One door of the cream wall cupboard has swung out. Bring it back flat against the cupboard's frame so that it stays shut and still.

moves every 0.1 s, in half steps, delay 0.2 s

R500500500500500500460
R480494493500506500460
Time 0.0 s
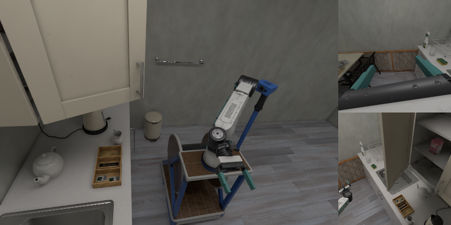C536 R582642335525520405405484472110

R450486480501516502460
R424478473499526503500
R407472473500532504460
R401466481500536504460
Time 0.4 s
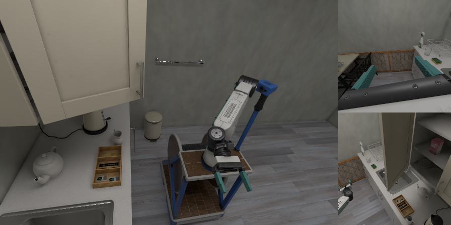C536 R572639331514520403403483483075

R403462492498538505460
R409458502498538505462
R411458508498540505500
R414456515498540505500
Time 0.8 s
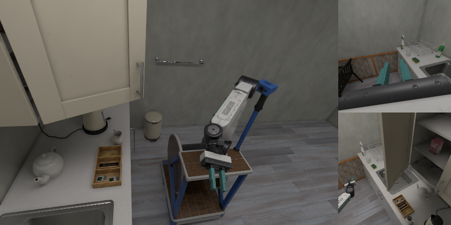C536 R551631329487519403402480509000

R416456521498538505500
R418456526498538505500
R421454529498540505500
R425454533500540504500
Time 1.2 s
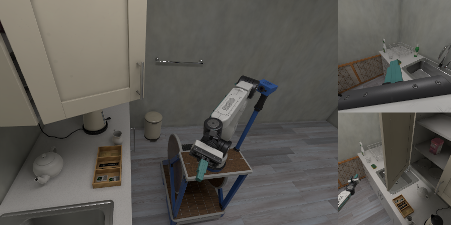C536 R532622333459516410410477537000

R425454534500538504500
R427452538498538505500
R430452541498540505500
R431452543500540504500
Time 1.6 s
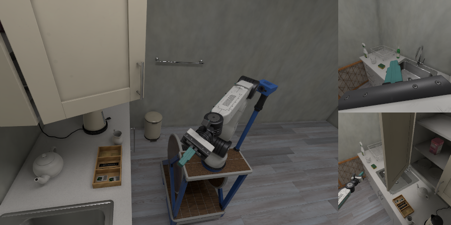C536 R516612340435514425425475561000

R431452543500538504500
R433454544498538505500
R437454547498540505500
R437456547498540505500
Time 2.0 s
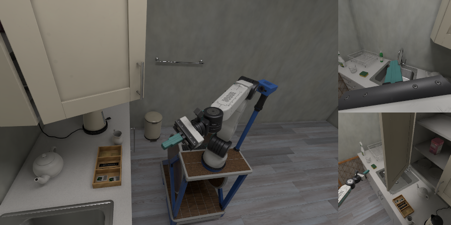C536 R502603348418511444443473578000

R439454548498538505500
R442456550500538504500
R444458551500538504500
R444460551498538505500
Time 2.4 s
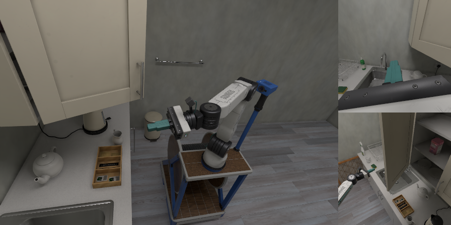C536 R487592360404507473472473592000

R447460552498538505500
R449460551498538505500
R451462551498538505500
R452462554498538505500
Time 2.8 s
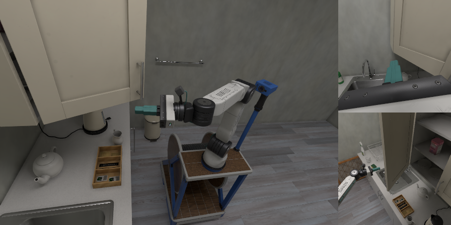C536 R475584371400504501500474596000

R453464556498538505500
R456466555498538505500
R459470551498536505500
R469476542498528505500
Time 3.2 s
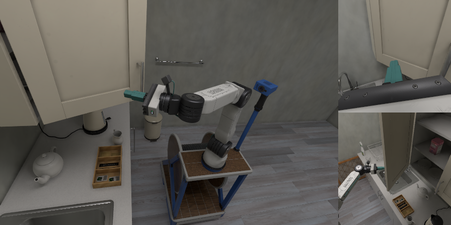C536 R465576383405501530529476593000

R478484532498520505500
R490490519499512503500
R496496506
hold
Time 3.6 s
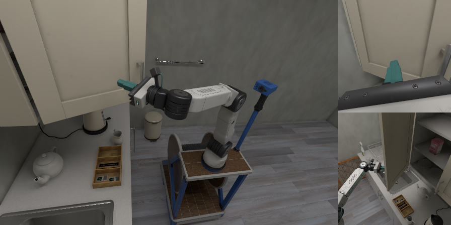C536 R459572390411499545544478587000

R500500500
hold
R490502514500504500500
R474504538498512501500
R463504548497514499500
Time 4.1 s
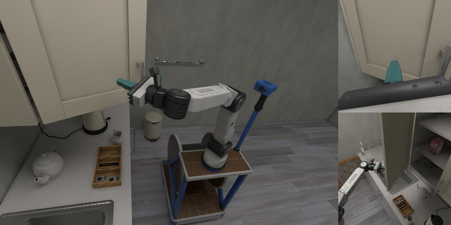C536 R459572391411499545544478587000

R464504548497510499500
R468502546496506500500
R467502542495500498500
R456500548494492496500
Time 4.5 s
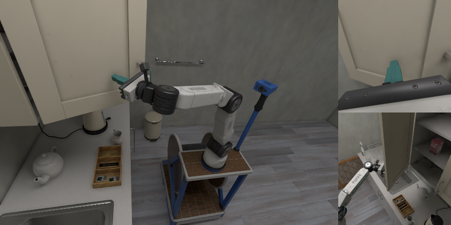C536 R452573401415501553552480583000

R446498556492486496500
R433498559490482497500
R424500559490480497500
R415500553489480498500
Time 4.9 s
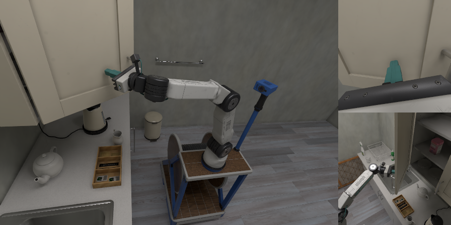C536 R439573414411506545543484589000

R412500546489478500500
R411500536490478502500
R414498528489478504500
R417500518489478506500
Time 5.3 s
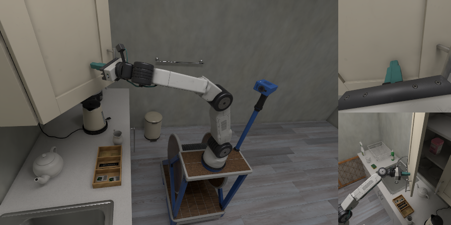C536 R420573424405510530529491595000

R424500514490480508500
R429500505490482508500
R437500502490484508500
R446500499493486509500
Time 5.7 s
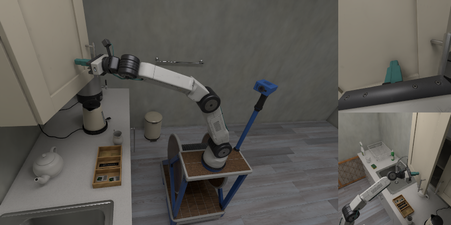C536 R404573427402508516516499599000

R452500497495488510500
R460498496495490508500
R466498496496492506500
R474498495498494505500
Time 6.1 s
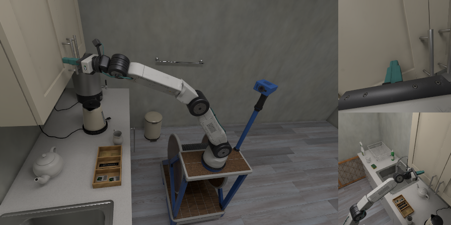C536 R391573426400501505505506600000

R480502497498496505500
R489500500
R492500501
hold
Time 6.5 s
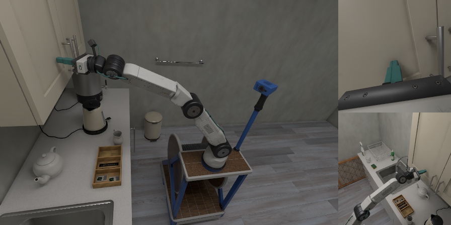C536 R388573426400498501501508600000

R491500499
hold
hold
R512500504500500500500
R545502511499500496540
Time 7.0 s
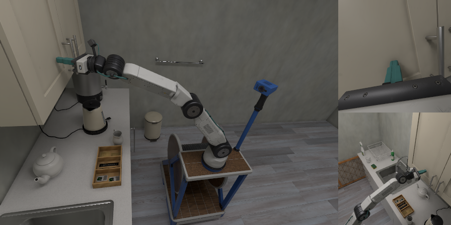C536 R388573425400499501501508600000

R579498517500500494540
R599500520501500491540
R604504521500500489540
R604504521498500488540
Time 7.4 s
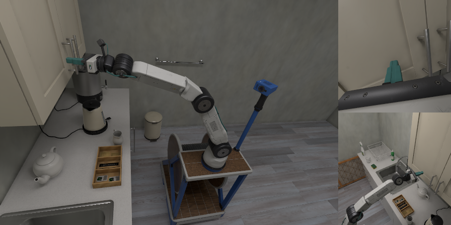C536 R402573429400503501501507600000

R585504517498500490540
R567500513499500492540
R539504507500500494540
R516500503501500497530
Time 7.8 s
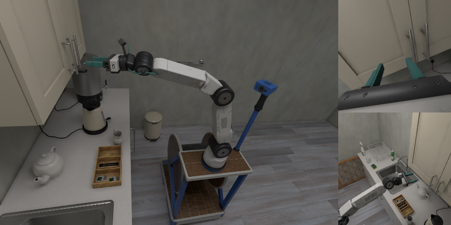C536 R421574433400510501502508600080

hold
R498500501
hold
hold
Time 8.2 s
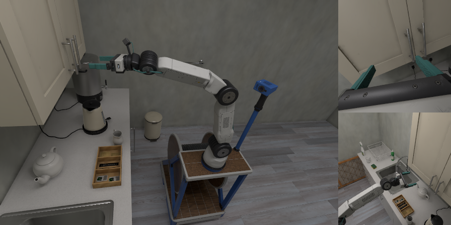C536 R423574433401511501502508600110

R500500500
hold
hold
hold
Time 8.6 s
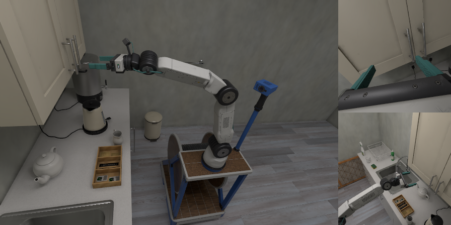C536 R423574433401511501502508600110

hold
hold
hold
hold
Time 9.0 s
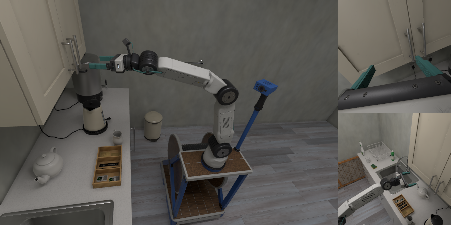C536 R423574433401511501502508600110

done
